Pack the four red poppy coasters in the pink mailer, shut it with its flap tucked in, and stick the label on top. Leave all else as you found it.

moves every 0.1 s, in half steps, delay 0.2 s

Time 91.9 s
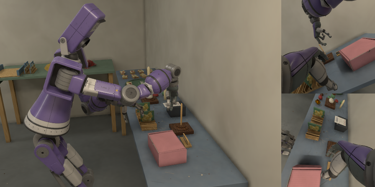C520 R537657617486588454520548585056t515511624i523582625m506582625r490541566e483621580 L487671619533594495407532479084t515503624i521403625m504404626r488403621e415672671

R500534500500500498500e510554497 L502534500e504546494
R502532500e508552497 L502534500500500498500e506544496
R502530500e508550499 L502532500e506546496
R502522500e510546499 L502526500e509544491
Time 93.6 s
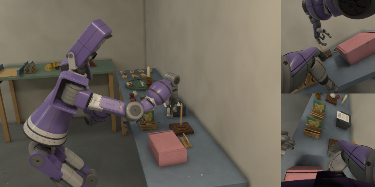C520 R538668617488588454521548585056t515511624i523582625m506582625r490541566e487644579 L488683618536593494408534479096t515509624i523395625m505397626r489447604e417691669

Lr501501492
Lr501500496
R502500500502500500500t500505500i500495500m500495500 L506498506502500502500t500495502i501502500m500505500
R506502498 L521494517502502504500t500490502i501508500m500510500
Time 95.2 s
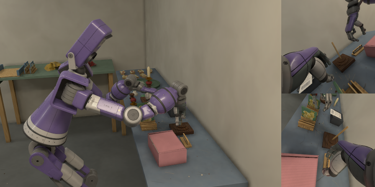C520 R548673600493594468526533591039t515520624i524574625m506574625r490540566e487643564 L522669668533593484407535513031t515477625i524431625m506431625r490460566e431678705

R504494444504502504500 L526516610494518470500t500495500m500502500e453482547
R504492444504504504500 L517522595494514470500t500491498i500503499m500503499r500499498e460490529
R504492444504504504500 L507524576496512474500t500499500i500501500m500501500r501500500e469496514
R504494442504504504500 L500524558496508478500i500499500m500499500e476504504
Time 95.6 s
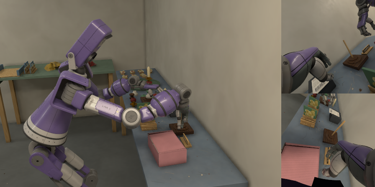C520 R549672588491595472527530591041t515519624i524574625m506575625r490540566e486643557 L530671693548584473419554524026t515474624i524433625m506433625r490460566e421672719

R502494444504502504500 L495524542497504482500
R504494444504502506500 L494522532499502484500
R504492448504502506500 L494520525499502484500
R503494452502502504500 L492524523497502484500
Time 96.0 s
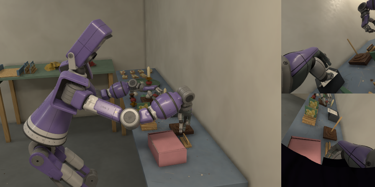C520 R550670576487596475528527592041t515519624i524574625m506575625r490541566e485641551 L530675705559574468430567526025t515473624i524433625m506433625r491460566e415673721

R503494458502502504500 L492526523497502484500
R502496466 L495526518499502484500
R502496474502500502500 L497528514499502484500
R501498482502500502500 L499530512497502484500
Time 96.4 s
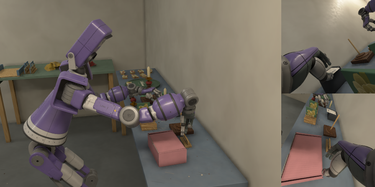C520 R550668566483596478529526592041t515519624i524574625m506575625r490541566e485637548 L528680710567566466439575526025t515473624i524433625m506433625r491460566e413677716

R499498490500500502500 L500524506499502486500
hold
R500500500
hold
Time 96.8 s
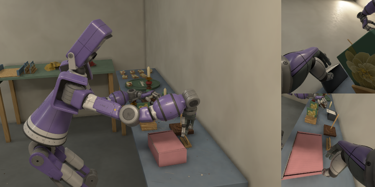C520 R550668562482596479529525592041t515519624i524574625m506575625r490541566e485635547 L528685712573558464449582526025t515473624i524433625m506433625r491460566e415681709

hold
L516504495
L529508488
L533508486
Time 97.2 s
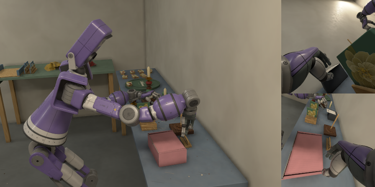C520 R550668563482596479529526592041t515519624i524574625m506575625r490541566e485634547 L529685712573558464448582526025t515473624i524433625m506433625r491460566e416681709

L531504486
L531502484
L527500486500500500500
L518500493
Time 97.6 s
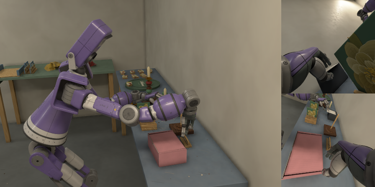C520 R550668563482596479529526592041t515519624i524574625m506575625r490541566e485634547 L536686708573558464448582526025t515473624i524433625m506433625r491460566e422681707

hold
R500500500
hold
Lt500498500i500502500m500502500
Lt500495500i500504500m500504500
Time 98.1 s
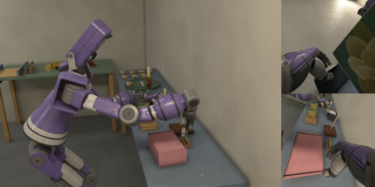C520 R550668563482596479529526592041t515519624i524574625m506575625r490541566e485634547 L539687707573558464448582526025t515473624i524433625m506433625r491460566e426680705

Lm500504500
Lt500496500i500504500m500504500
Lt500496500i500504500m500504500
Li500504500m500504500
Lt500496500i500504500m500505500
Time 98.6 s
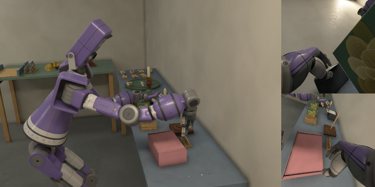C520 R550668563482596479529526592041t515519624i524574625m506575625r490541566e485634547 L539687707573558464448582526015t515468624i524437625m506438625r491460566e425680705

Lt500496500i500504500m500505500
Lt500496500i500504500m500505500
Lt500496500i500505500m500505500
Lt500496500i500505500m500500499
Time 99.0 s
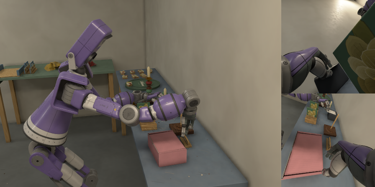C520 R550668563482596479529526592041t515519624i524574625m506575625r490541566e485634547 L539687707573558464448582526005t515463624i524442625m506443625r491460566e425680705

Lt500499499i500502500m500501499
Lt500493498i499502499m500504498
Lt501491497i499504498m500505499r499499498
Lt501490497r500500497
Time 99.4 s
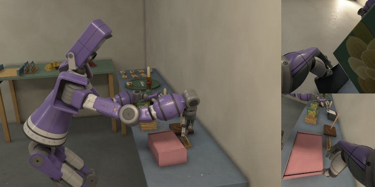C520 R550668563482596479529526592041t515519624i524574625m506575625r490541566e485634547 L539686707573558464449582526004t515463625i524445626m506444625r491460566e425680706

Li499504498m499505498r500500497
Lt500491497i499505498m499506497r500500497
Lt501490497m499507497r500500497
Li499506498r500500497
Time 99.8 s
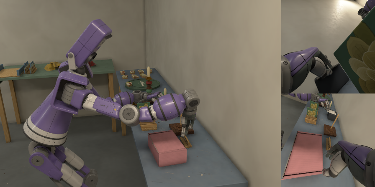C520 R550668562482596479529526592041t515519624i524574625m506575625r490541566e485634547 L539686707574557464449582526001t515461624i524445625m506445625r490460563e425680705

L500502500t501489496m500508497r500500497
L502494500t501489496i498507497m500508496
L502486498r500499498
L500480498i498507497m499507496
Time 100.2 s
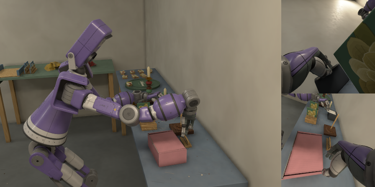C520 R550668562482596479529526592041t515519624i524574625m506575625r490541566e485634547 L539686707574557464449582526000t515459623i524445625m506445625r490460559e425680705

L500474500m499505498r500499499
L500466500r500499499
L498458500
L490448501r500499499
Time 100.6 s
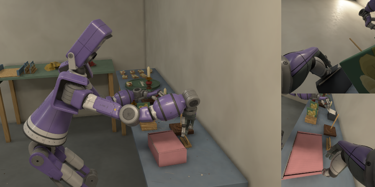C520 R550668562482596479529526592041t515519624i524574625m506575625r490541566e485634547 L539681707573558464448582526000t515458623i523447624m506448624r490458557e425679707

L482438497e478486532
L477436492498500502500
L477436482498502506500
L479434457499502514500
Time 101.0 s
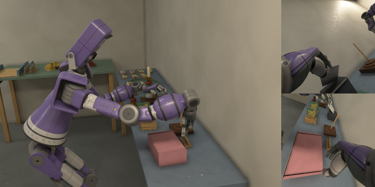C520 R550668562482596479529526592041t515519624i524574625m506575625r490541566e485634547 L537668706573558464448581526000t515458623i523447624m506448625r490457556e422677712

L483436431498500522500
L485442407496500526500e514466531
L490450388496500526500e540484501
L493458376496496524500e558502472
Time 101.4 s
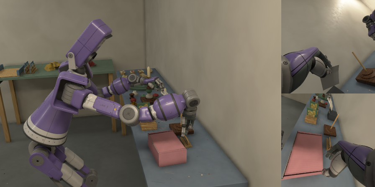C520 R550668563482596479529526592041t515519624i524574625m506575625r490541566e485634547 L532655695565567463438574526000t515458623i523447624m506448625r490457556e418670722

L493464376496492522500m500506497e567514449
L491468374497490518500e571518431
L493474374497488512500
L493480374497486508500
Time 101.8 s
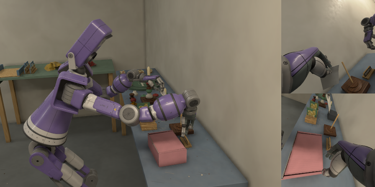C520 R550668563482596479529526592041t515519624i524574625m506575625r490541566e485634547 L530646668553576464425563521000t515458623i523447624m506448624r490457556e430670717

L491484372496486506500
L489488370496486502500e549508400
L489492368496486498500e547492427
L489498370496486494500e547476453
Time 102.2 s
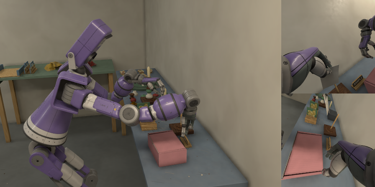C520 R550668563482596479529526592041t515519624i524574625m506575625r490541566e485634547 L527642639552579467419558512000t515458623i523447624m507448624r490457556e444673697

L489504372493486488500e543472453
L489512372491488485500e521492432
L489520376489494481500i499505499m499507496e496516414
L490528380488498477500e489518429
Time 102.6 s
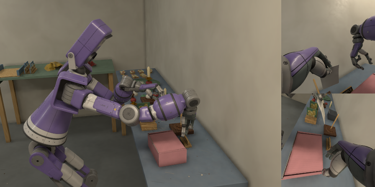C520 R550668563482596479529526592041t515519624i524574625m506575625r490541566e485634547 L525642611560574470423563500000t515458623i523447624m507448624r490457556e454670683

L491532394488500475500e501500458
L492532418488502475500e511488481
L496534440488504477500e516484495
L499536458489504481500e512488497
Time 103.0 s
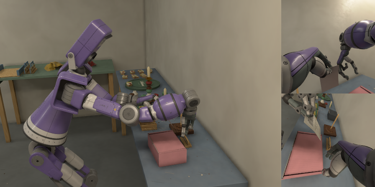C520 R550668562482596479529526592041t515519624i524574625m506575625r490541566e485634547 L523648586572560465435575493000t515458623i523447625m507448624r490457556e454671668

L500534468491502483500e508492495
L499520482493502490500e504496496
L500506494
hold
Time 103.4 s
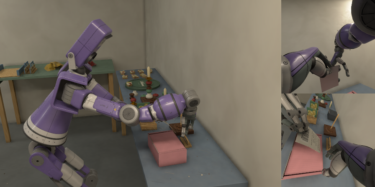C520 R550668563482596479529526592041t515519624i524574625m506575625r490541566e485634547 L523654577579546460446583488000t515458623i523447625m507448624r490457556e457669666

hold
R491506511 L504524504502502496500e509490513
R482510523 L506548506505502492500e509490519
R478512528 L504554506506502494500e499502512
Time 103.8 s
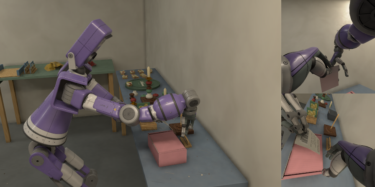C520 R550668563482596479529526592041t515519624i524574625m506575625r490541566e485634547 L523655576579545459446584488000t515458623i523447625m507448624r490457556e457669666

R476512528 L500550504504502496500e490510507
R476512528 L490542501e488514501
R478512528e487520489 L482538495t500492497e486516497
R478512528e487514483 L480534495e486516495
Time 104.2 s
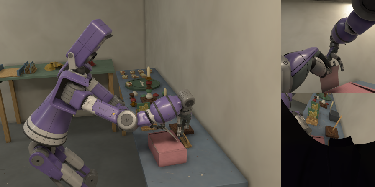C520 R545671569482596479529526592041t515519624i524574625m506575625r490541566e483641546 L524666577581542459450586492000t515458623i523447625m507448624r490457556e457668669

R476512526e485516485 L479532493
R469518514 L486532497500500498500e479518493
R460522503e470526470 L490532499500500496500
R453526493e465520456 L492534499502500496500
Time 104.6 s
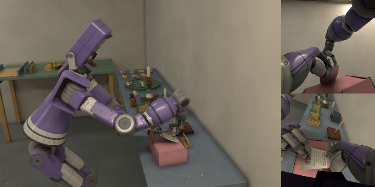C520 R541673574482596478529526592041t515519624i524574625m506575625r490541566e480645543 L520673576581543459450586492000t515459623i523447625m507448624r490457556e454672668

R455526491e465518458 L494530496502500496500
R470524494 L498518498
R486520497
R500514500
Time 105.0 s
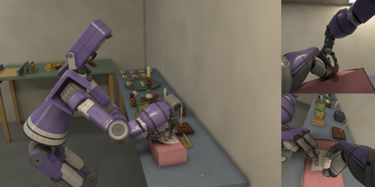C520 R530679573483596478529526592041t515519624i524574625m506575625r490541566e472650535 L518680576582540460453588492000t515459623i523447625m507448624r490457556e451675667

R508512501
R518512503m500501501
R526510504i500502501
R530508504m500503502
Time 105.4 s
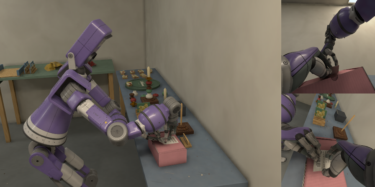C520 R531681574483596479529525593038t515519624i524572625m506572624r490541566e471652534 L518681576582540460453588492000t515459623i523447625m507449624r490457556e450675667

R528504506i500504501m500505502 L498498500
R518498503m500506503
R506492502i500505501m499507503
R486490497
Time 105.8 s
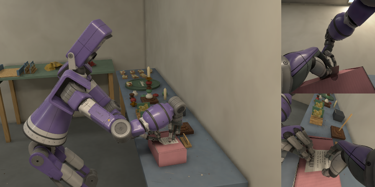C520 R536681575482596479528525593038t515519624i524573625m507571624r490541566e475650538 L518681576582540460453588492000t515460624i523447625m507449624r490457556e450675667

R467492492i500499500m499504501
R463500491m500499499
R469506492m501497498
R482512495
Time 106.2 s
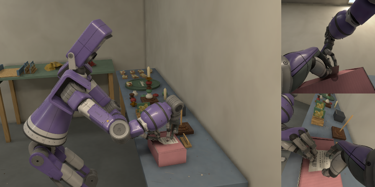C520 R532679574482596479529526592043t515519624i524576626m506578627r490541566e473650536 L518680576582540460453588492000t515459623i523447625m507449624r490457556e450675667

R494514498
R498512500
hold
Rm500501501
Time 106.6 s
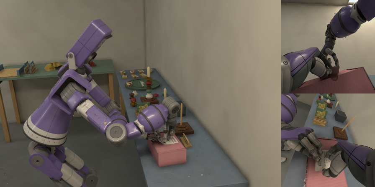C520 R529681573483596479529525592040t515519624i523573625m506574625r490541566e470652533 L518680576582540460453588492000t515459623i523447625m507449624r490457556e450675667

hold
Rm500502501 Lt501493498i500504498m499504498
Ri501502500 L502498500t500498499i500501499m500501499
Ri501503500 L502494500t500501500i500499500m500499500
L502492500t500501500i499499500m500499500
Rm500503501 L502494500t500501500i500498500m500498500
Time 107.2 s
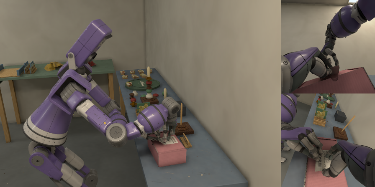C520 R529681573483596480529525593039t515519624i523573625m506573625r490541566e470652533 L518680576582540460453588492000t515460624i523446625m506449624r490457556e450675667

Rm500503502 L502494500t500502500i500497500m500497500
Ri501503501 L502494500t500505500i500493501m501492501r500501502
Rm500504502 L504494500t501513500i500488501m500487501r500501505
Ri501504501 L504494500t501520499i500484500m500483501r500502506
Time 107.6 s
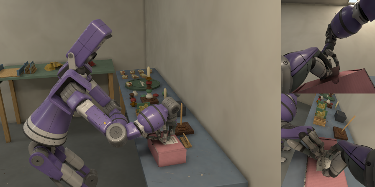C520 R529681573483596480529525593040t515519624i524573625m506573624r490541566e470652533 L519679576582540460453588492002t514463624i523445625m506447624r490457556e451675667

Rm500504502 L502494500t501526499i501483500m500482501r500502506
R500510498 L502494500t501523499m500487501r500501505
L500496500t501516498
Ri500504500m500504502 L496500498
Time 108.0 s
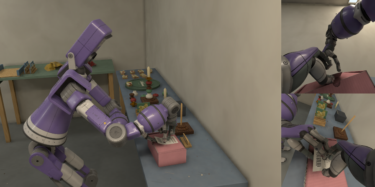C520 R529681573483596480529525593040t515519624i524574625m506574625r490541566e470652533 L519677576582540460453588492044t515484624i523425626m507426625r490460563e451674667

L492500497t500510499r500500501
Rm499505502 L490500497
L488500497t500507500
Rm499506502 L486498497t501505500
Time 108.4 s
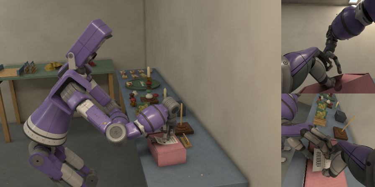C520 R529681573483596480529525593040t515519624i524574625m507573625r490541566e470652533 L520676576583540460454588492053t515490623i524422626m507422626r490460566e452674667

L484496497t501503500
Ri500503501 L482496495t502501500
Rm500507502 L482494495t503498500
L486494495t503496500
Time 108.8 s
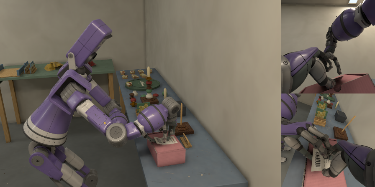C520 R529681573483596480528525593040t515519624i524575625m506573625r490541566e470652533 L518675576583540460454588492057t513494624i524422626m507422626r490460566e451674667

Rm500507502 L496498498t500493501
Lt499493501
hold
Ri500502500m500507502 L500502500
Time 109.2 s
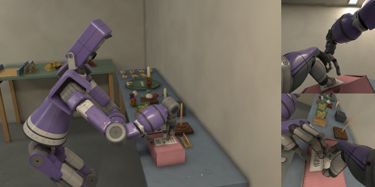C520 R529681573483596480529525593040t515519624i524575626m506574625r490541566e470652533 L515674575582540460453588492052t516489624i524422626m507422626r490460566e450675667

R500508498 L498500498
R490496499498502502500i499502500m501508502 L480496495500500502500
R478484498498506502500 L457490493498500506500
R466484496i500499500 L442478502497500508500e484510507
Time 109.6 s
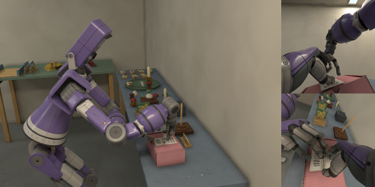C520 R528681573483596480529525592041t515519624i524576625m506575625r490541566e470652533 L514674575582540460453588492048t515485625i524422626m507422626r490460566e450675667

R455490493i500498500m500497499 L433466513497500510500e485510515
R445498488m500494498 L427458523497500512500e481514517
R441506488 L430456527499500512500e481514513
R468518494i500499500m500497499 L457472517e488508505
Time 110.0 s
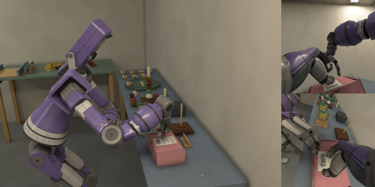C520 R520678572482596479531526592044t515519624i523575626m507579627r490541566e465653528 L501668576579545458447584491048t515485625i524422626m507422626r490460566e447678669

R498526500 L486492505500498502500e496502500
R508518501 L502500500
hold
R502502498
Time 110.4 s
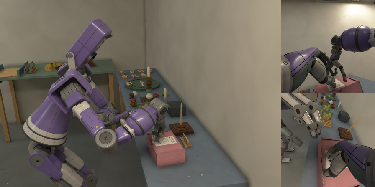C520 R514681571481596479531526592040t515519624i523574625m507573624r490541566e459655524 L493663579577548459443582490048t515485625i524422626m507422626r490460566e444680671

R502500498m499502501
R502490500
R502478502502498498500m499502501
R507484510513484491500m500500501
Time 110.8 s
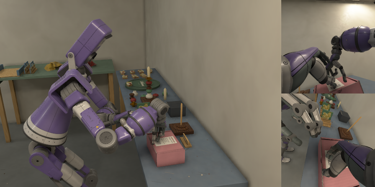C520 R515681571481596479531526592040t515519624i523574625m506574625r490541566e459655524 L493663579577548459443582490048t515485625i524422626m507422626r490460566e444679670

R513498515523468484500
R520510521525462482500m500499500
R520516523521466482500
R511524513511478489500m500500499
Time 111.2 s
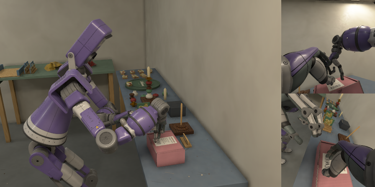C520 R517679573492599489517513598041t515519624i523574625m506575626r490541566e460655524 L493663579577548459443582490048t515485625i524422626m507422626r490460566e444679670

R500526502
R496516496
R498508496
R498508496508500501500i501500500
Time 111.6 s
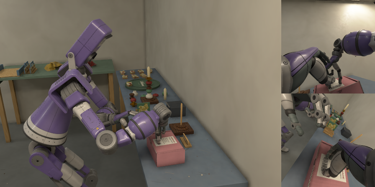C520 R519683576500600496504504600040t515519624i523574625m506574625r490541566e459658526 L493663579577548459444582490048t515485625i524422626m507422626r490460566e444679670

R498508494516500501500m501500501
Rm501501501
R500506498504502500500
Rt501499501
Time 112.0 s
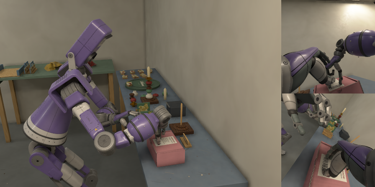C520 R519683576500600504504496600039t515520624i524574625m506574625r490541566e457659525 L493663579577548459443582490048t515485625i524422626m507422626r490460566e444679670

R500508498500500502500
Rm499500500
hold
R500506500
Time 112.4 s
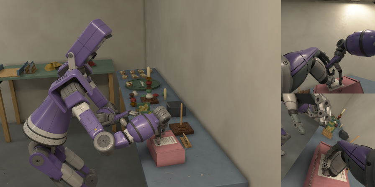C520 R519683576500600504504496600039t515520624i524574625m507575626r490541566e457659525 L493663579577548459444582490048t515485625i524422626m507422626r490460566e444679670

R502494502496500500500t500498501
R510484503492500501500
R539484509498502500500t500499500
R561498512506502502500t500501499
